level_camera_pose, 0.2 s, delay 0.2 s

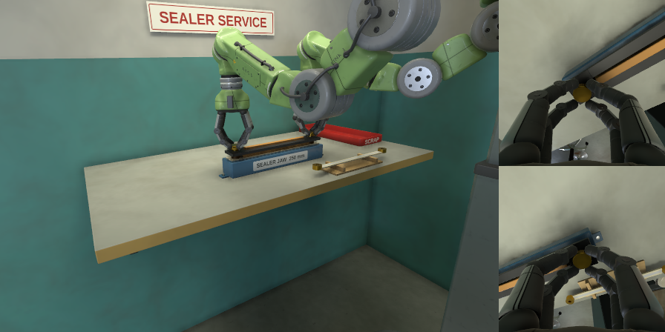R 193 195 937, 0 100 0, 99 0 15, 10, tips 18 -14 146, 18 12 146, -18 12 146, -18 -13 146. L -48 195 794, 1 100 0, 100 -1 -7, 10, tips 18 14 146, 18 -13 146, -18 -13 146, -18 13 146. Base. Camera 288, -1 32 95, 100 4 0
R548549484500600500599500515010t500500500i500500500m500500500r500500500 L488549449501600500600499493010t500500500i500500500m500500500r500500500 B500500500

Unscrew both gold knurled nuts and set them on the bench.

R549548484500600500600500496019t500496500i500505500m500505500r500496500 L488548449501600499596499473019t500504500i500495501m500495501r500505501
